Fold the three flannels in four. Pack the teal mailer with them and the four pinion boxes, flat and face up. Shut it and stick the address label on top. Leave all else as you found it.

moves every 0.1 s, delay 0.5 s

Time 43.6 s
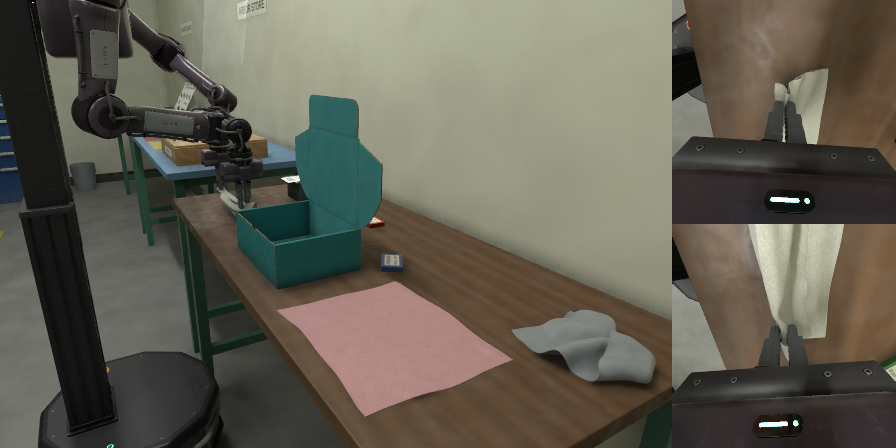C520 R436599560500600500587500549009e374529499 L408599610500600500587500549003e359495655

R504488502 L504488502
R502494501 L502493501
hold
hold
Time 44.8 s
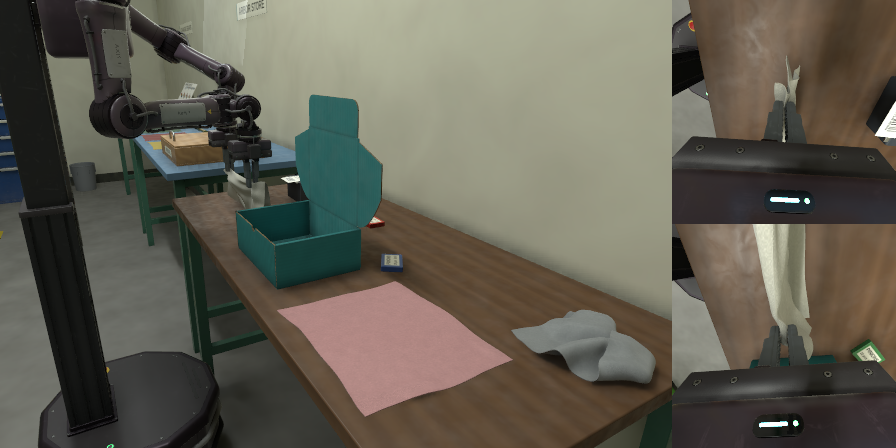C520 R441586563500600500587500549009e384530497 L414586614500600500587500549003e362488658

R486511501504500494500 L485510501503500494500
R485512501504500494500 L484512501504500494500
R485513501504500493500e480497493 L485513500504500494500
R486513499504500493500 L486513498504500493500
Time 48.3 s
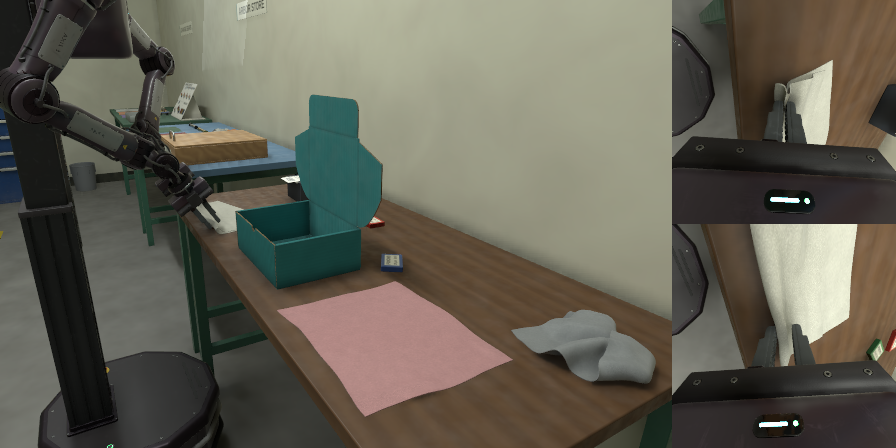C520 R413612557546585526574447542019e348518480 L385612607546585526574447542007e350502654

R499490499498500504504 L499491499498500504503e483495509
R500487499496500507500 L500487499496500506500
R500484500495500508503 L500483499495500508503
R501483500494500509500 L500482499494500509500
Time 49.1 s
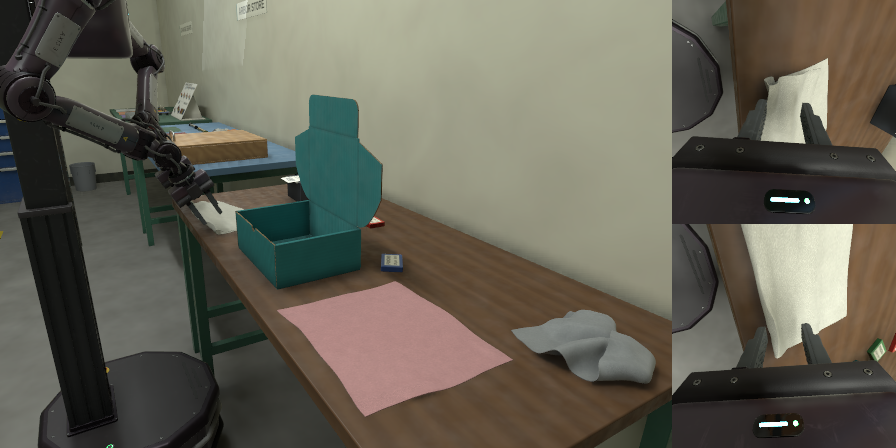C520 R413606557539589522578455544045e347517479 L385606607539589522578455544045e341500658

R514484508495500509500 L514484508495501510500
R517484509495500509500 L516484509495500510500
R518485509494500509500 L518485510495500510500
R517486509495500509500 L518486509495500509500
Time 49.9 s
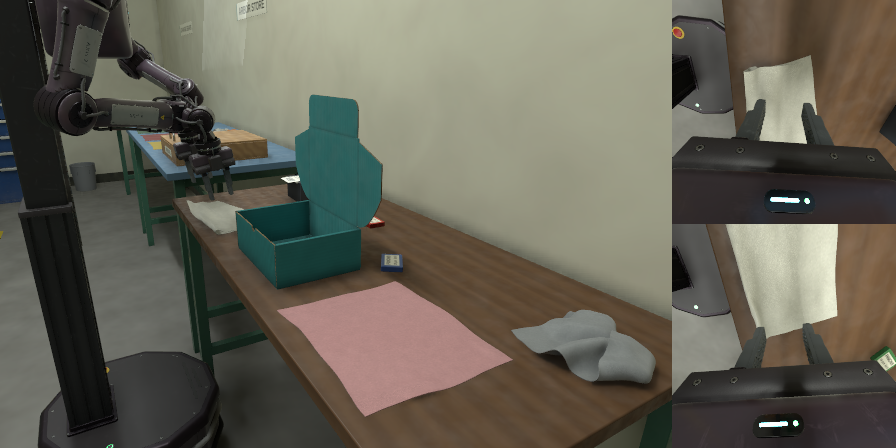C520 R421591562513599508586485548045e362526489 L393591612513599507586486549045e330501659

R501498499 L501498500
L499499499
hold
R500500500 L500500499500500500497
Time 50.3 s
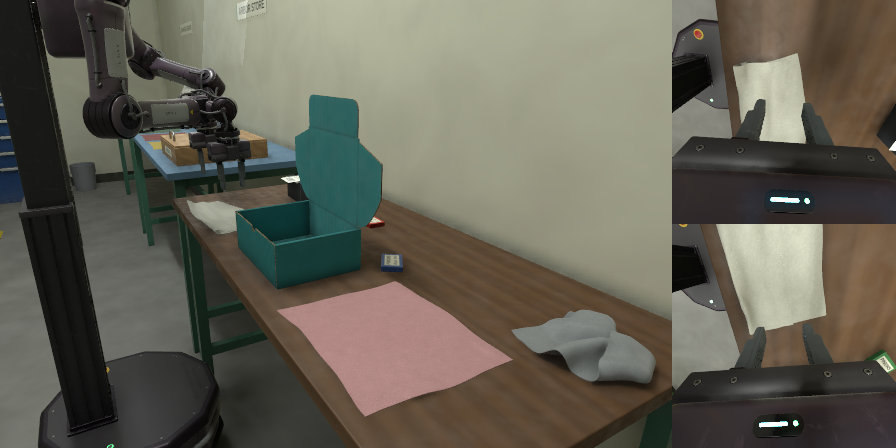C520 R428587565502600501587498549045e382529493 L399586615502600501587498549045e339501657

R503505501 L503505497500499500500
R505510502500498500500 L505510496500498500500
R506514503500497500500 L507515495500498500500
R509518504500497499497 L509518493500497500493
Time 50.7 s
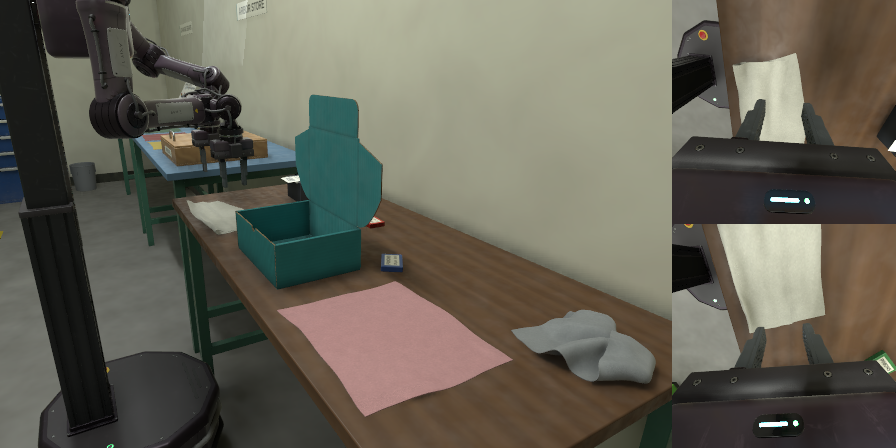C520 R428586566500600500587500549045e386529494 L400585616500600501587500549045e342499658

R510521505500496500500 L510520491500496500500
R510522505500496500500 L510522491500496499496
R510522505501496499500 L511523492500496499500
R509521505501496499500 L510521493500496500500
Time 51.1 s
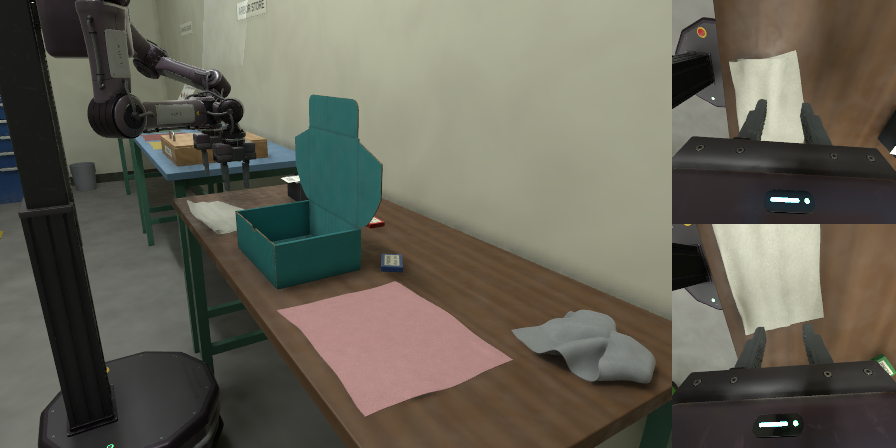C520 R430589567500600500586500551045e383529497 L402589615500600500586500551042e343500657

R505513503e501499507 L505512495
Re504501496 L501503497
R501500498 L500501498501500499497
R503507500500498500500e503500503 L503508496500499499500
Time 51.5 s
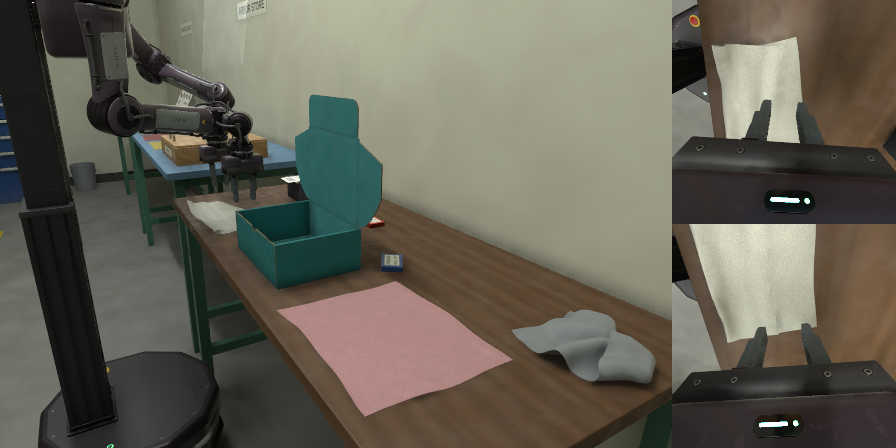C520 R435599569500600500583500555042e378529507 L406599612500600500583500556031e347505652

R506515502500497500497e504499509 L506515495500497500496
R506516503e504499510 L506516496
R503514502501499500500e503499507 L504513497500499500500
R501510500e503500504 L501509498
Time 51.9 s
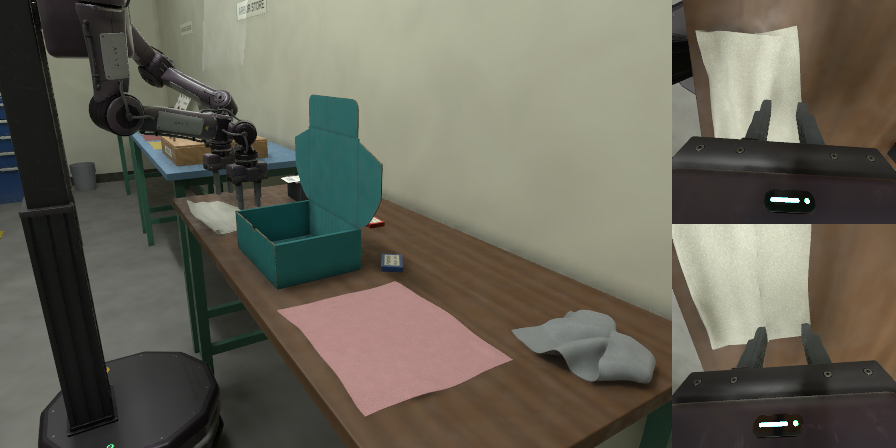C520 R437604570500600500582500558042e377529510 L409603610500600500581500558027e350507648

R499506499e503500502 L500506498
R499505499 L499505499
R499505499500500500500 L499505499
R500504500 L500504500
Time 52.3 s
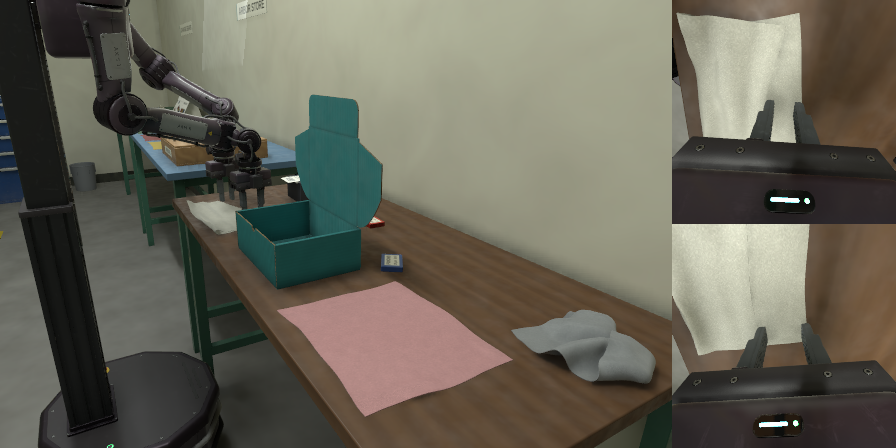C520 R439610572500600500580500560039e378529512 L411610609500600500580500560024e352509645

R500502499 L500502500
R499501499 L499501499
R499500499
hold
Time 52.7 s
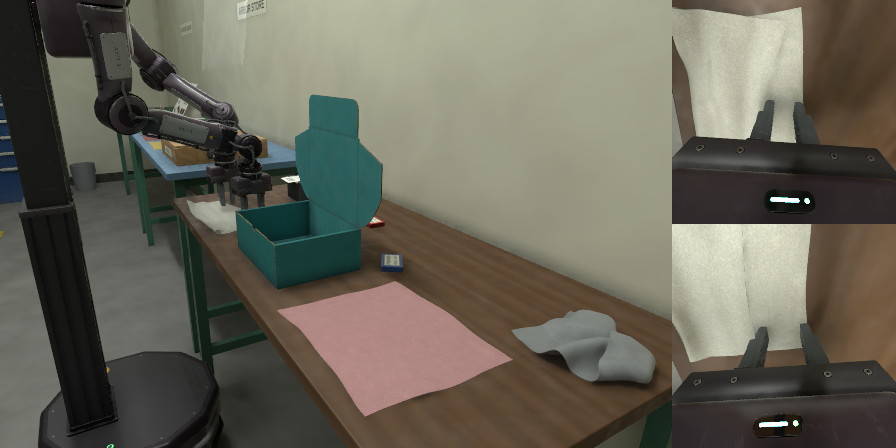C520 R439613571500600500580500560039e379528513 L411613608500600500580500560024e353510644

L500499499
hold
L502500501
R499501499 L503500502
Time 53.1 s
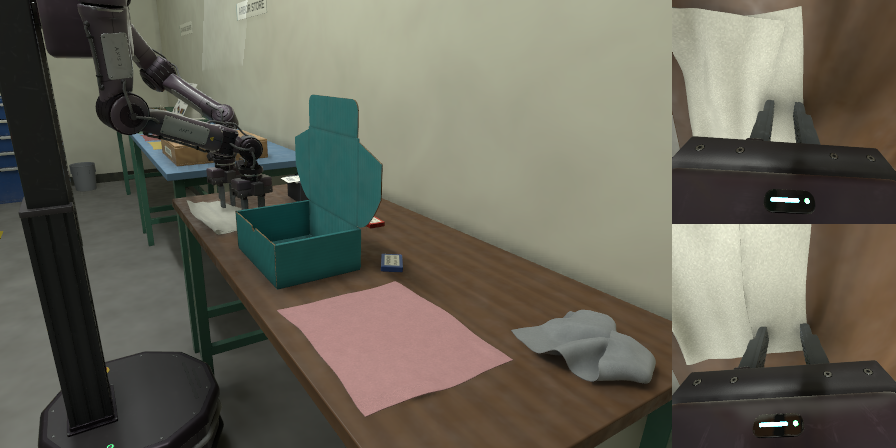C520 R439614572500600500580500561039e379528514 L411614608500600500580500560024e353510643

R499502499 L502501501
R500502499 L501502500
R500502499 L500502499
R499502499 L499502499
R499502499
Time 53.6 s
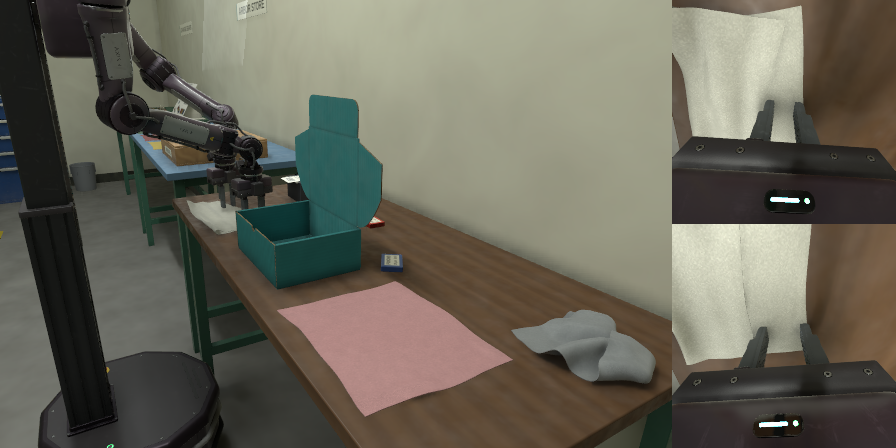C520 R439614572500600500580500561039e379528514 L412614608500600500580500560024e353510643

hold
hold
R499502499500500500495 L499501500500500500497
hold
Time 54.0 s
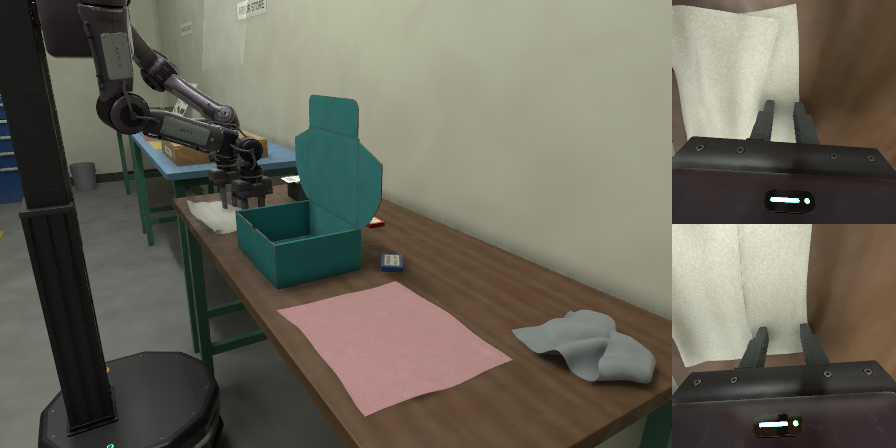C520 R439615572500600500580500560039e379528514 L413615609500600500580500560024e354510642

hold
hold
hold
hold
hold
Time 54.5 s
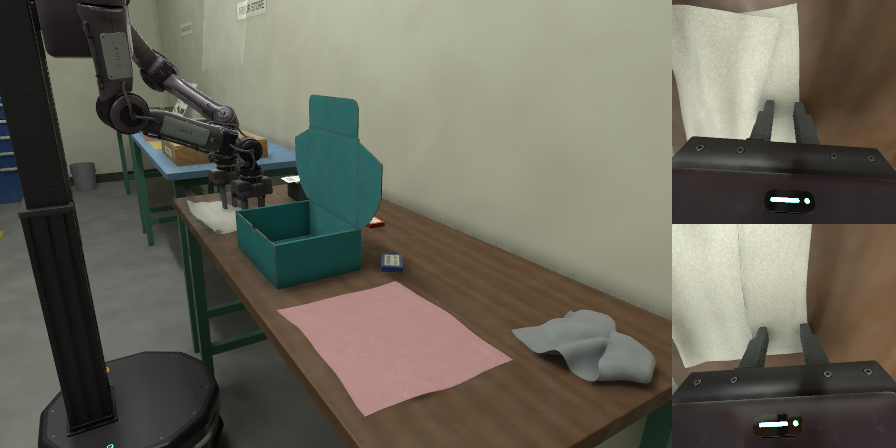C520 R439615572500600500580500560039e379528514 L413615609500600500580500560024e354510642

hold
R499502499500500500494 L499501499500500500496
hold
hold
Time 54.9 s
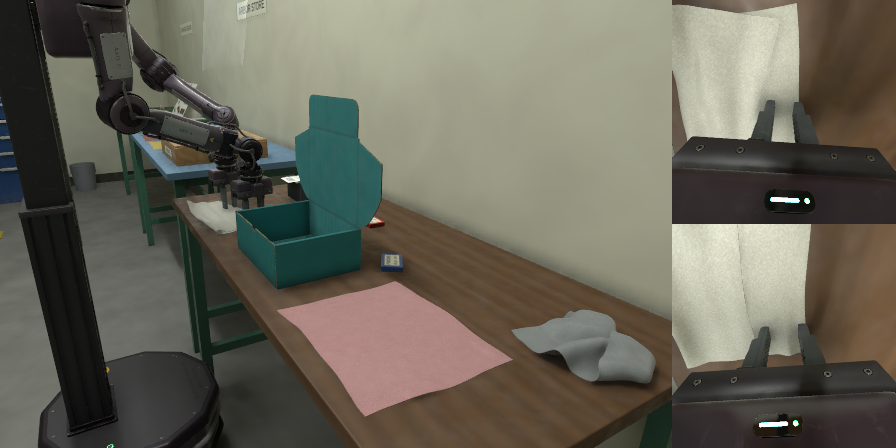C520 R439615572500600500580499560034e379528514 L413615609500600500580500561021e354510642

hold
hold
hold
R498502498500499500494 L499501499500500501496
hold
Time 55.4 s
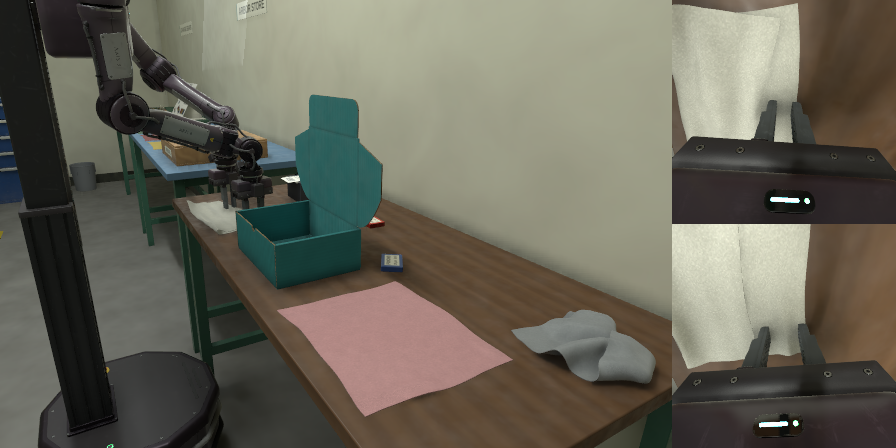C520 R440615572500600500580499560033e379528514 L413615609500600500580500561017e354510642

L499501499500500500500
hold
hold
hold
R499502498500500501494 L498501499500500500497
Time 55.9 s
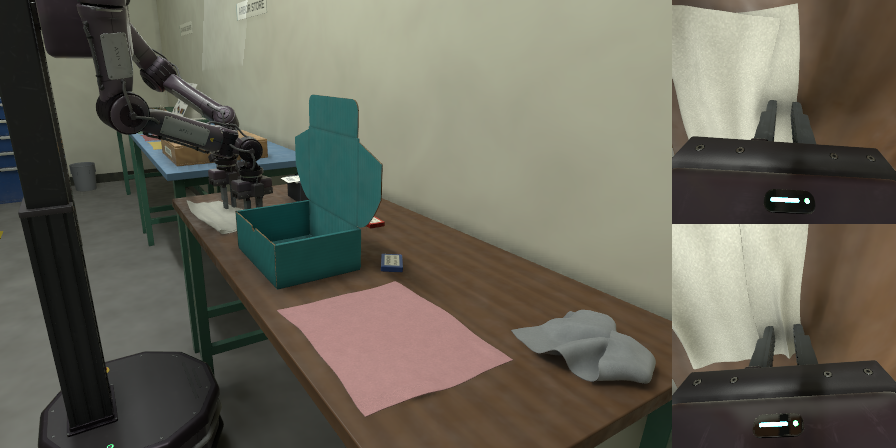C520 R440615572501600501580499561022e379528514 L413615609500600500580500561017e354510642

L498501499500500500497
L498501500500500500497
hold
L498501499500500501504
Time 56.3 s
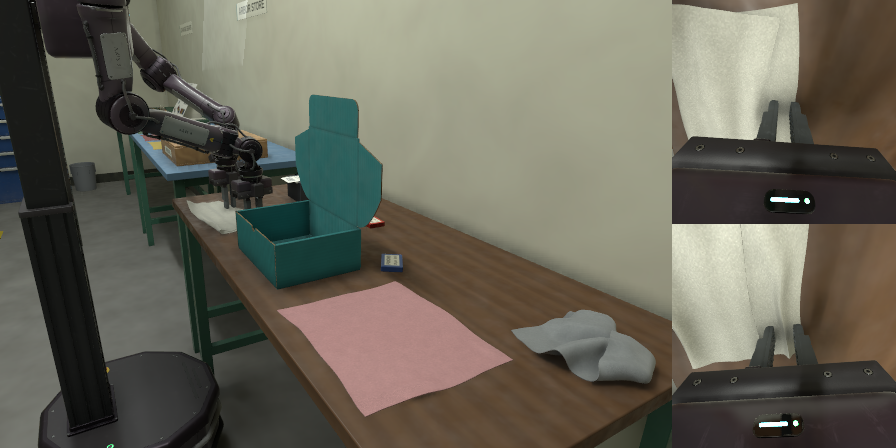C520 R440615572501600501579499561022e379528514 L413615609500600500580500561014e354510642

hold
R498502498499500500494
hold
L499501500500500500497
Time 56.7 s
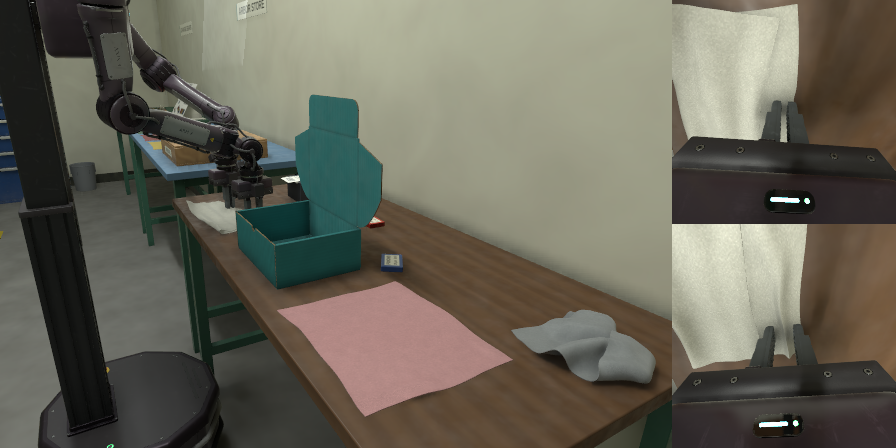C520 R440615572500600501579500561019e379528514 L413615609501600500579499561007e354510642

hold
hold
L499501500500500500506
R499502498500500500504
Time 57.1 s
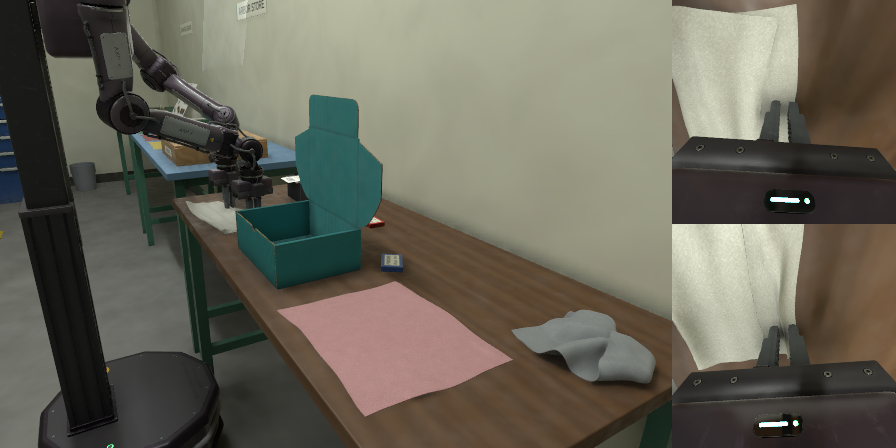C520 R440615572500600500579500561011e379528514 L413615609500600500579500561010e354510642

hold
hold
R498502498500500501497 L498501499501500500497
hold
R499502499
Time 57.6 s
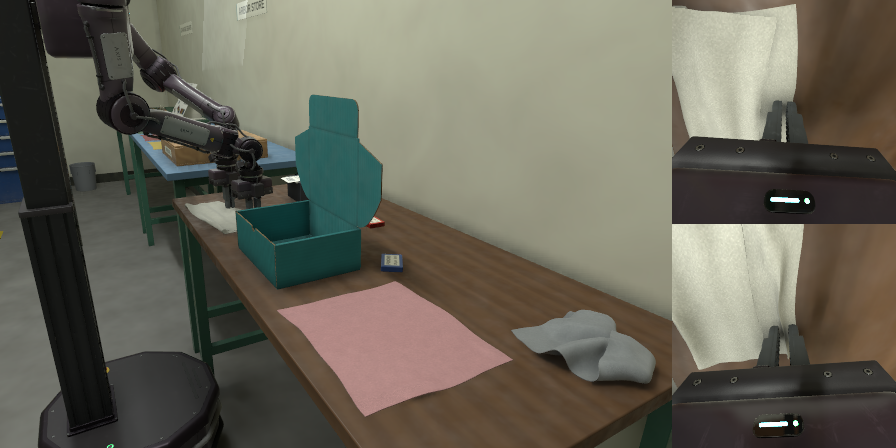C520 R440615572500600500579500561011e379528514 L413615609500600500579500561005e354510642

L499501500500500501507
hold
L499501500500500500500
hold
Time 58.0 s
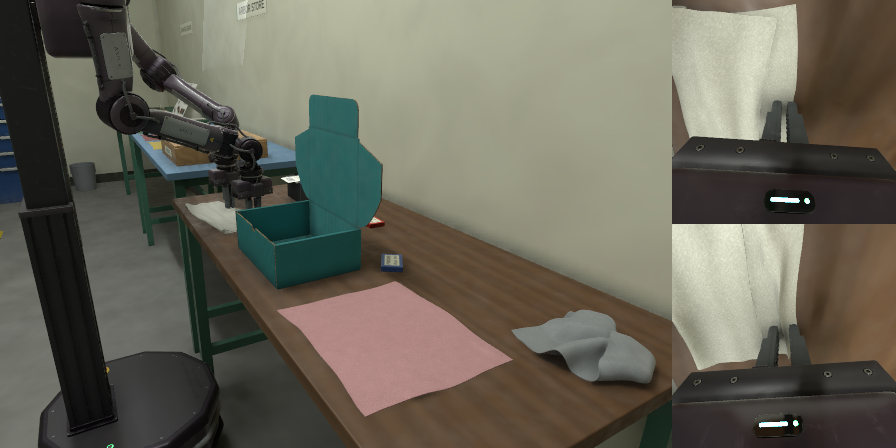C520 R440615572500600500579500561015e379528514 L413615609501600500579499561006e354510642

hold
R498502498500500500495 L499501500500500500495
hold
hold
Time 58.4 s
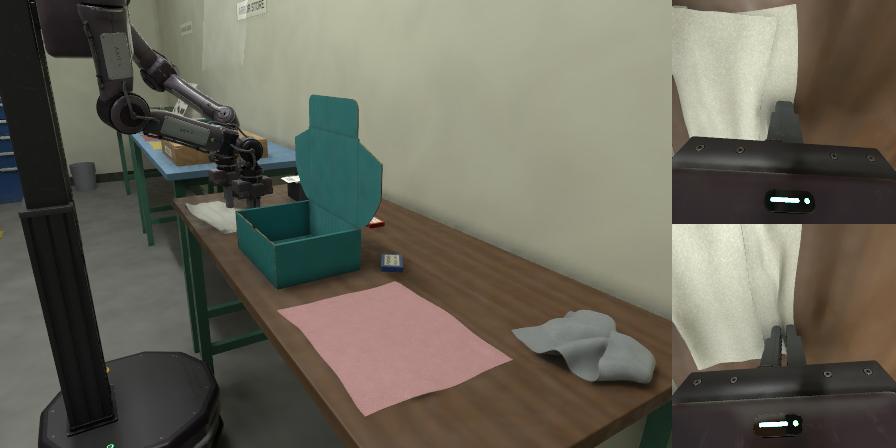C520 R440615572500600501579500561006e379528515 L413615609500600500580500561000e354510642

hold
hold
hold
hold
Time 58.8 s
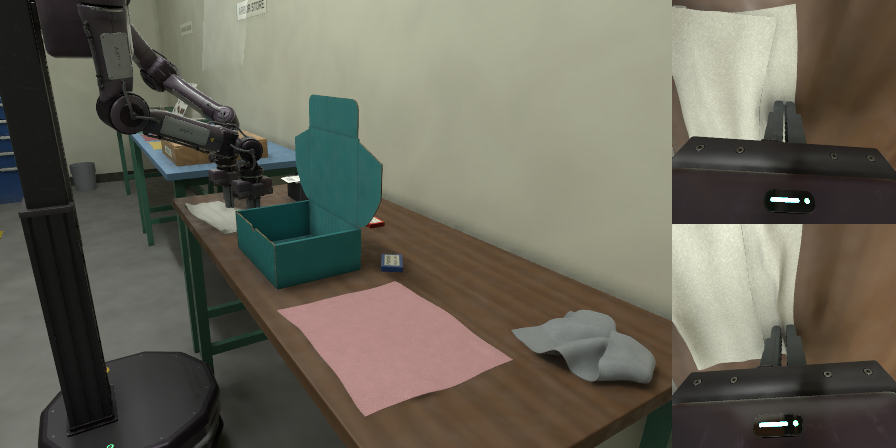C520 R440615572500600501580499561006e379528514 L413615609500600500580500561003e354510642

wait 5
L498497500500497500510
L497493501500494500500
L498489502500492500500
L498488502500491500515
L497489502500490500500
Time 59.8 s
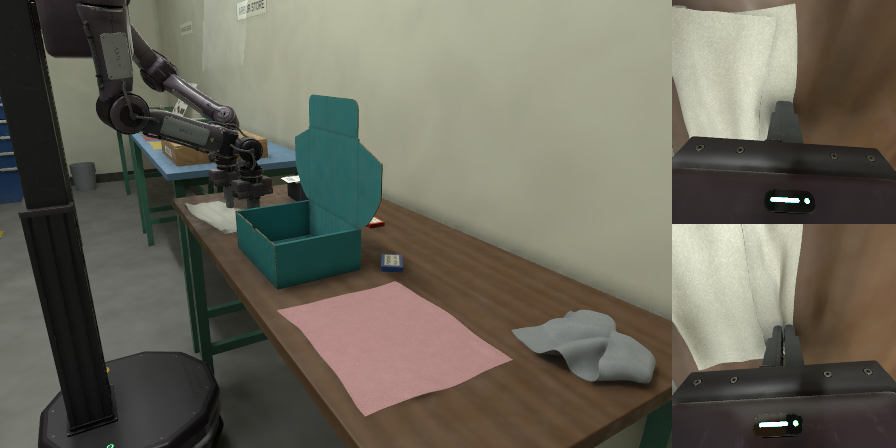C520 R440615572500600501580499561002e379528514 L413615609500600500580500561000e354510642

L497492502500489501505
L498495502500488500500
L497498501500488500504
L496499502500487500500
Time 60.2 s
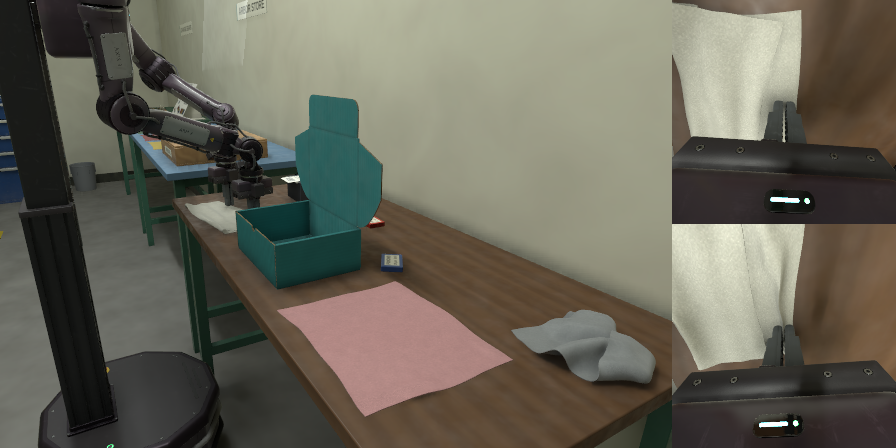C520 R440615572500600501580499561002e379528514 L412613610500600500575500567010e352510644

L496499503500486500505
L497499503501485500500
L496499502500485500504
L496499502500484500500
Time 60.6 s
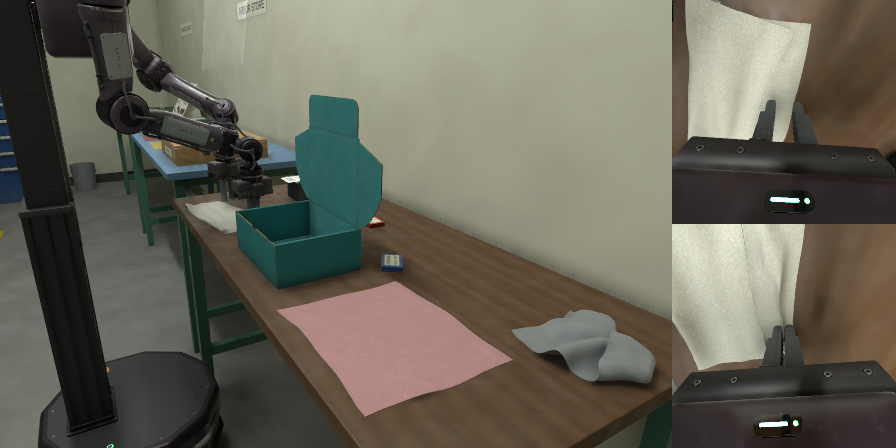C520 R440615572500600501580499561002e379528514 L411609611500600500562500578020e350511645

L496499503500483500505
L496499503500483500500
L496499503500483500504e496501500
L496499502500483500500
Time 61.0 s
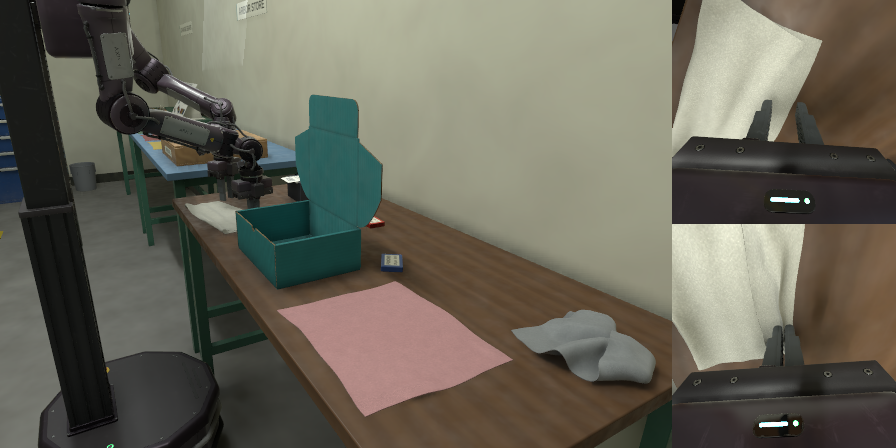C520 R440615572500600501580499561002e379528514 L410609612500600500544500590029e347512644

L496499502500483500505
L496500502500483500500
L497500502500483500505
L498499501500484500500
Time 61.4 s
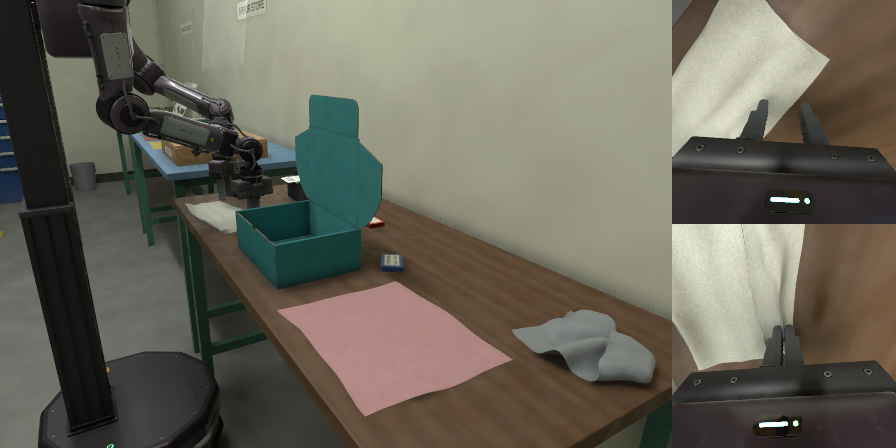C520 R440615572500600501580499561002e379528514 L408609614500600500520500598038e343513644

L498499500500485500504
L499499500500486500500
L499500500501487500500
L499501499501488500500
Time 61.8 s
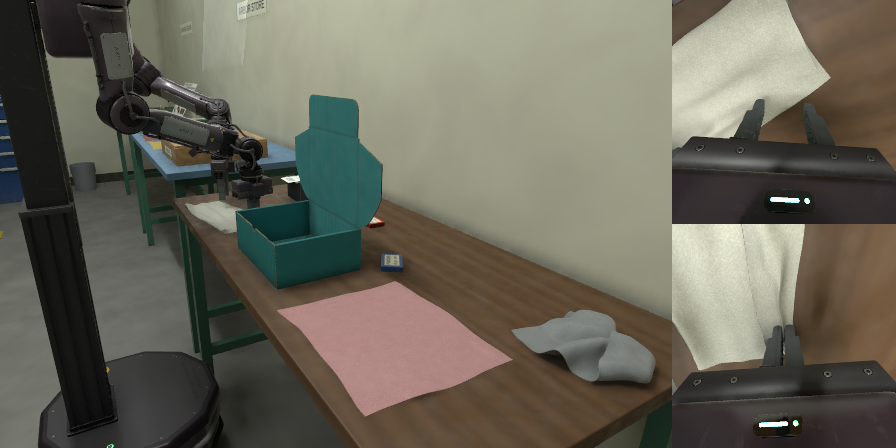C520 R440615572500600501580499561002e379528514 L407609615500600500493500600047e340514643

L499502499500488500500
L499504499500488500500
L500506499500488500500
L500507499500489500500
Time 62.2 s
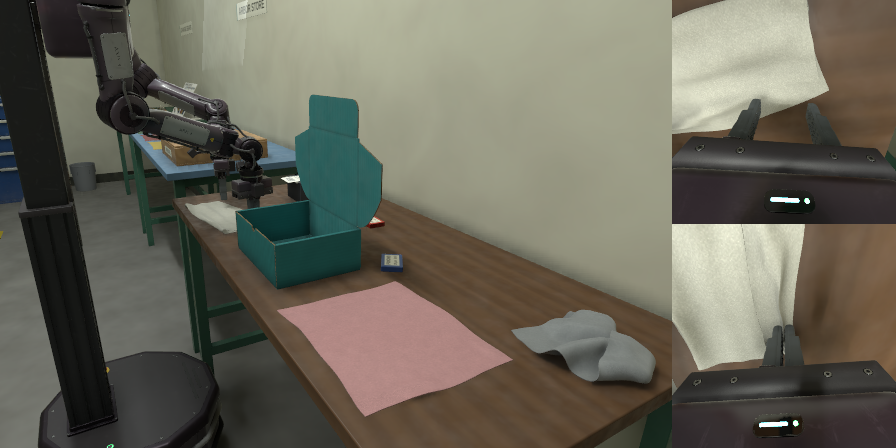C520 R440615572500600501580499561002e379528514 L406608616500600500469500595056e338516642

L499507499500490500500
L500506499500492500500
L500505499500494500500
L500502499500496500500
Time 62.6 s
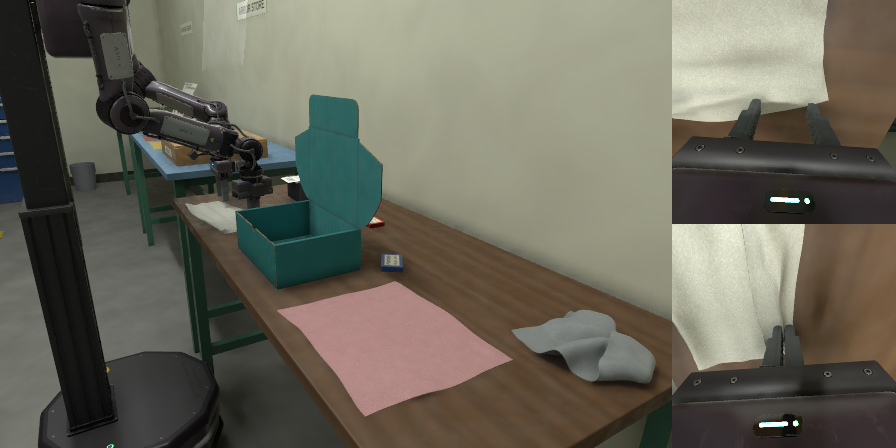C520 R440615572500600501580499561002e379528514 L406610616500600500452500588056e336517640

L499500499
hold
hold
L500500499
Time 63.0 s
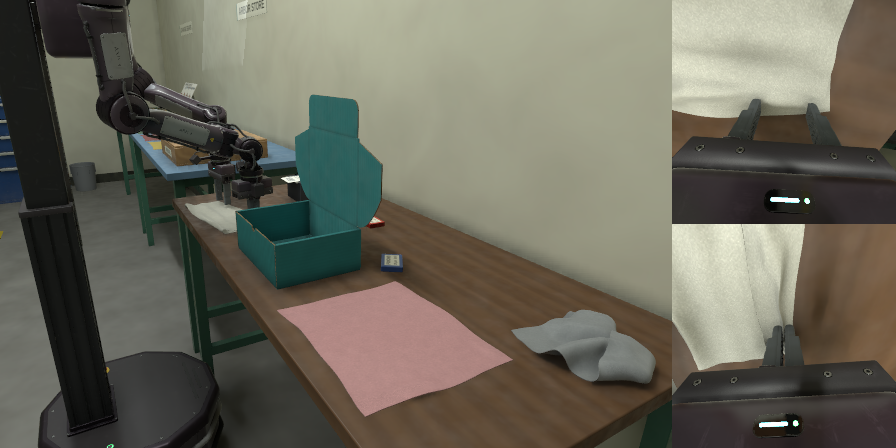C520 R440615572500600501580499561002e379528514 L406613616499600500439500579056e336519638

L500502500
L500503500
L500503499
L500502499
L500501499
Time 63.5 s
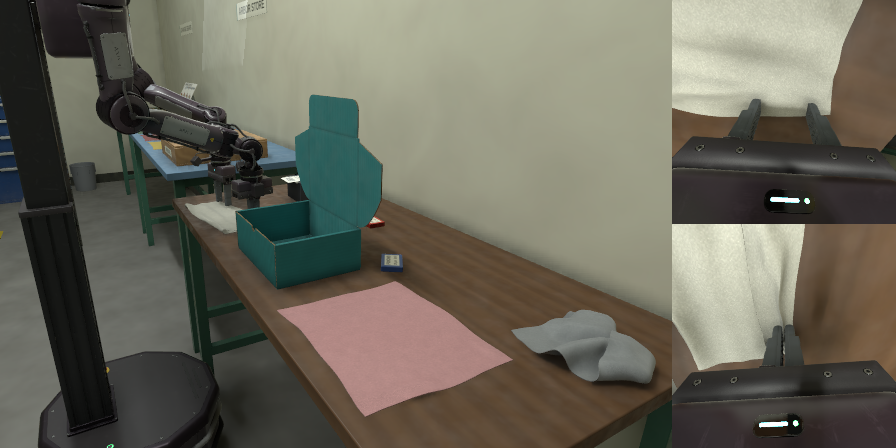C520 R440615572500600501580499561002e379528514 L406614616499600500436500577056e336519637

L500501499
hold
hold
L500501499500500500493
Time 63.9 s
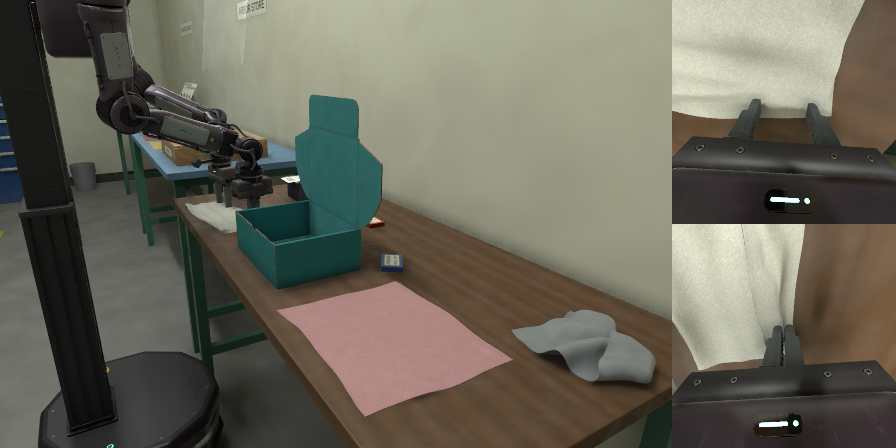C520 R440615572500600501580499561002e379528514 L406615616499600500436500577056e336519637

hold
hold
L500501499500500500504
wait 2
L499501499500500500494
hold
L499501500500500500493
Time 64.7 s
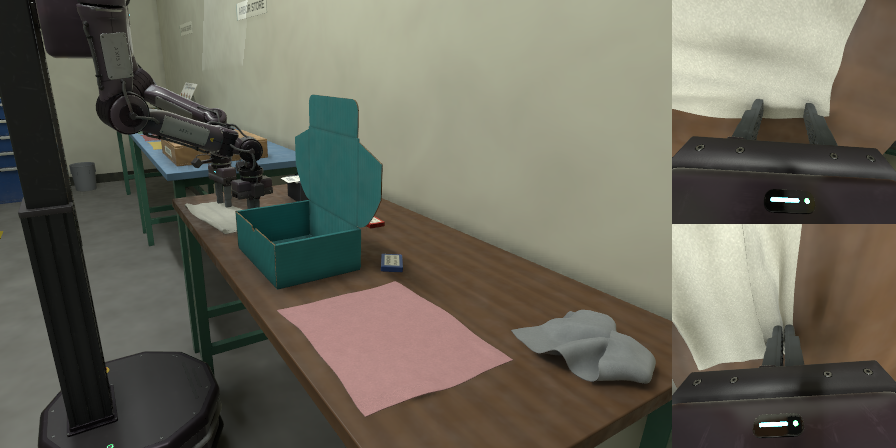C520 R440615572500600501580499561002e379528514 L406615616499600500437500577049e336519637

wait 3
L499501499501500500493
hold
L499501499500500500500
hold
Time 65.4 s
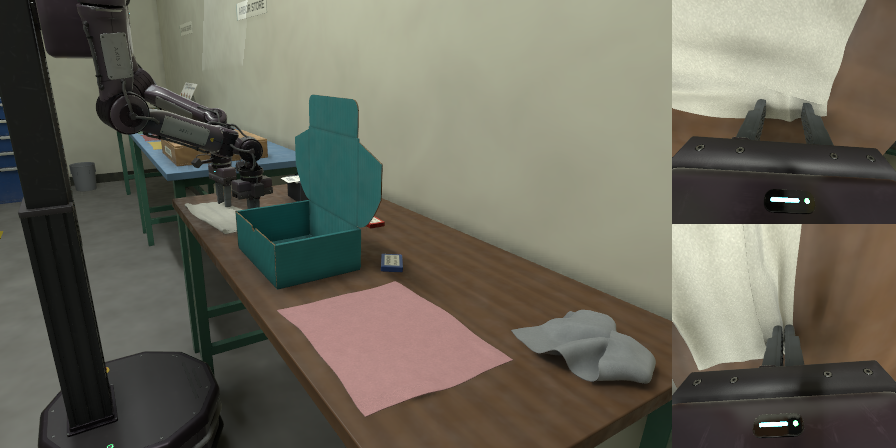C520 R440615572500600501580499561002e379528514 L406615616499600500437500577043e336519637

hold
L498501499500500500494
hold
hold
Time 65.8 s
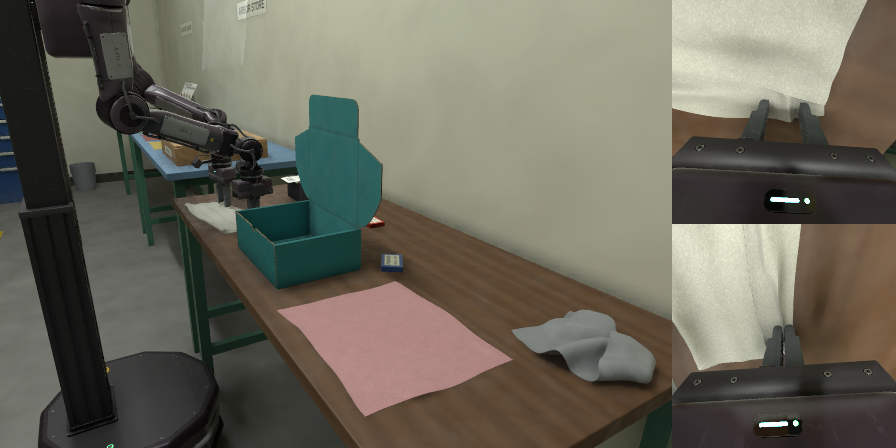C520 R440615572500600501580499561002e379528514 L407615616500600500437500577036e336519637

hold
L499501500500500500493
hold
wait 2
L499501499500500500494
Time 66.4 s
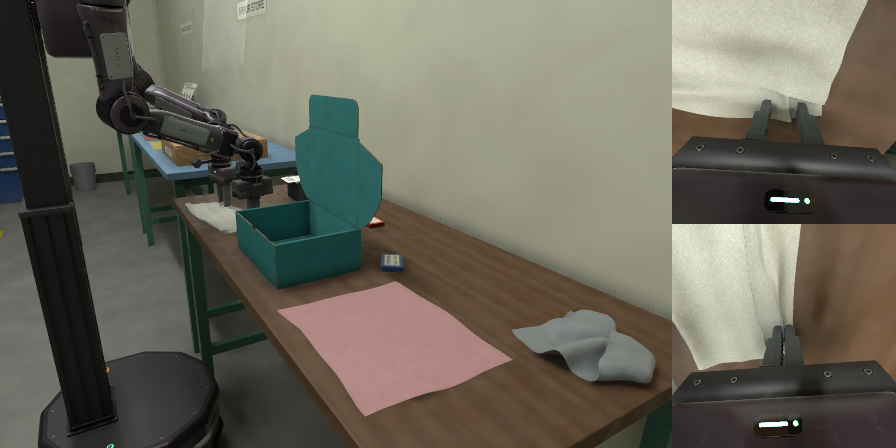C520 R440615572500600501580499561002e379528514 L406615616500600500437500577031e336519637

hold
L498501500500500500493
hold
hold
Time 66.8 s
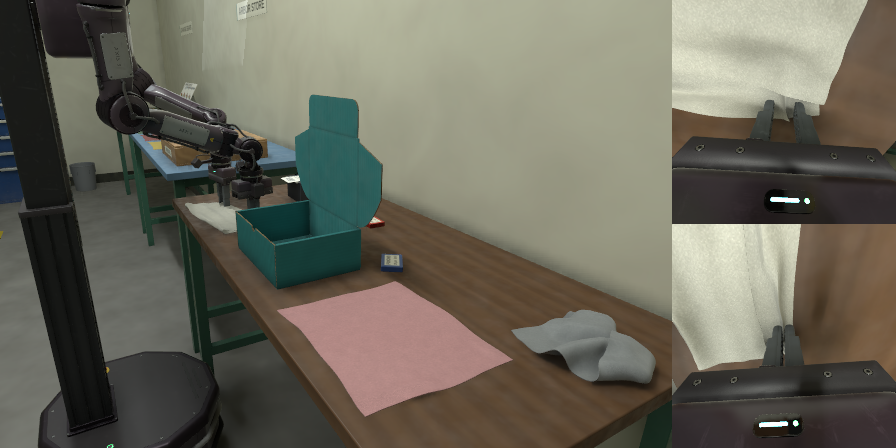C520 R440615572500600501580499561002e379528514 L406615616500600500437500577024e336519637

hold
L499501499500500501497
L499501499500500501497
L499501499500500500497
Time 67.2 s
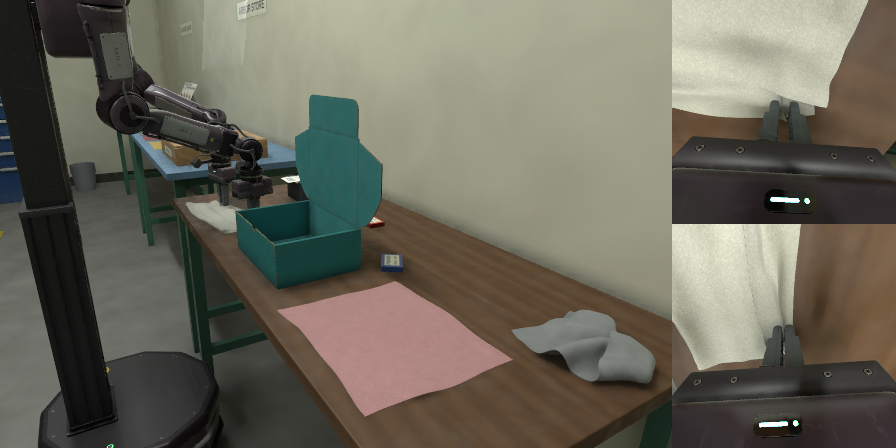C520 R440615572500600501580499561002e379528514 L406615616500600500437500577011e336519637

hold
L498501500501500500505
L498501500501500500495
hold
hold
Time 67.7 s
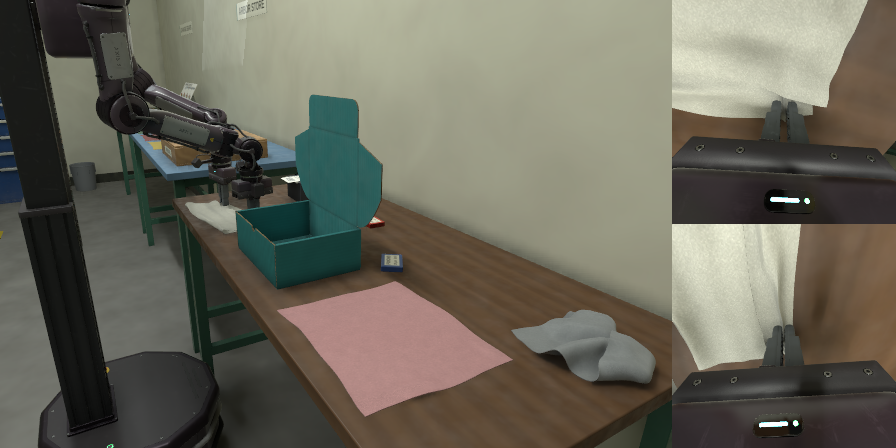C520 R440615572500600501580499561002e379528514 L407615616500600499437500577003e336519637

hold
hold
hold
hold
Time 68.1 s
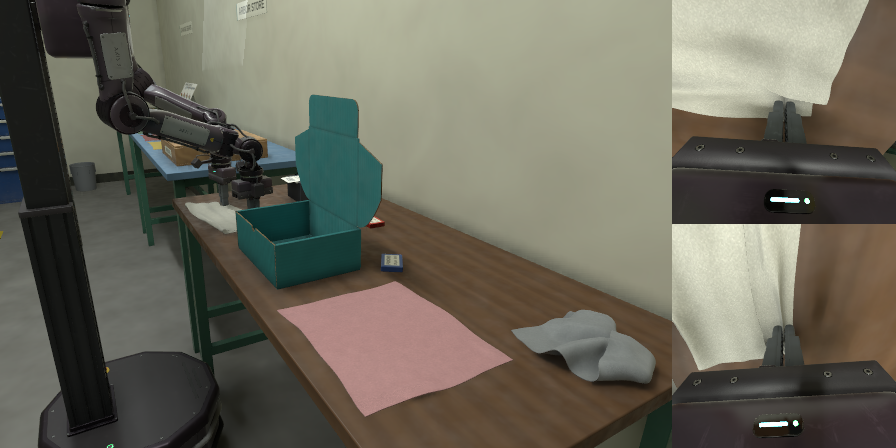C520 R440615572500600501580499561002e379528514 L407615616500600500437500577005e336519637

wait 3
Re505501495
Re509503488
R499502498e510503487 Le504499502
Re510502488
Re511501490
Re512500491
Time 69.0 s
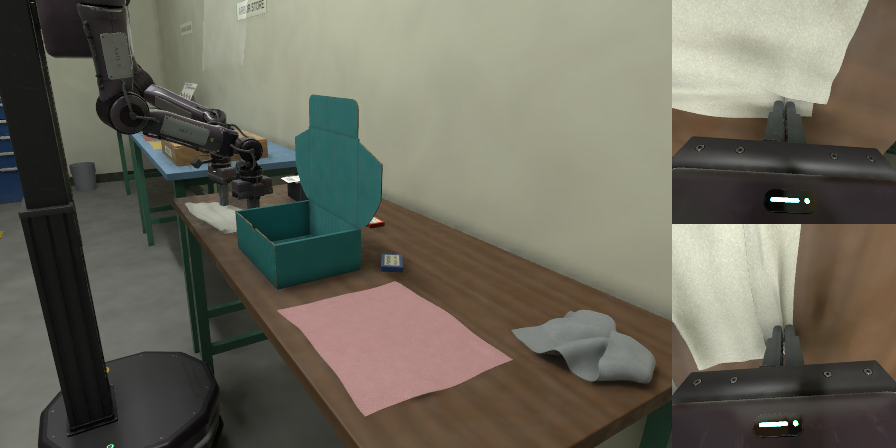C520 R439615572500600501580499561002e379528514 L406615616500600500437500577002e336519637

R499500498e509500491 L498499500
R497494497501501500500 L498493499501500499500
R496487497501501499500 L497486499502501497500
R494480498501501497500 L495480499503501496500
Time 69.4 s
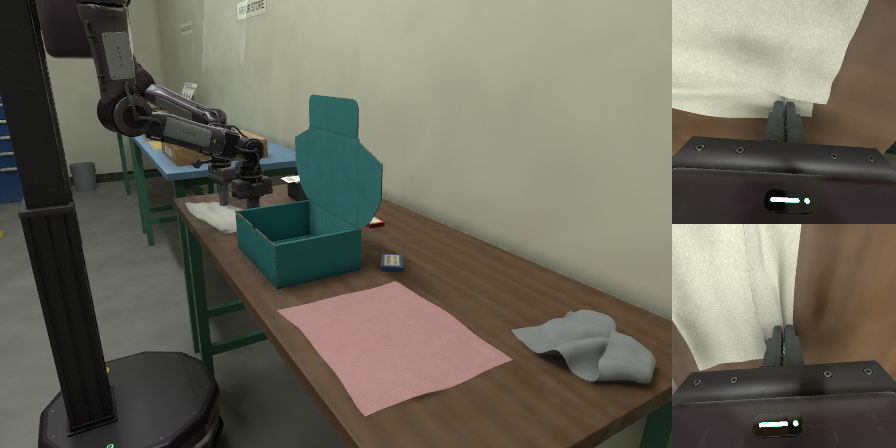C520 R439615572500600500579499561002e383529509 L406615616500600500437500577002e337519638

R493477498502502497500 L495477499504501496500
R493475497502502497500 L496474499505501495500
R494473497502502497500 L496473499505501495500
R493473496502502497500 L496473498504502495500
